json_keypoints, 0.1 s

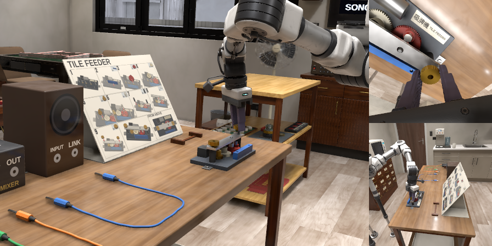R 556 -68 82, -12 -10 -99, 67 -74 0, 29. Base. Camera 249 1200 373, 35 -91 -22, -93 -37 5
{"arm": {"points": [570.8, -56.0, 200.6, 540.0, -50.0, 82.2, 572.9, -86.4, 81.9]}, "base": [0.0, 0.0, 0.000]}

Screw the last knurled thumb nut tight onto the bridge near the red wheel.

{"arm": {"points": [567.8, -57.5, 197.5, 546.5, -62.3, 79.1, 560.0, -77.3, 79.0]}, "base": [0.0, 0.1, 0.000]}
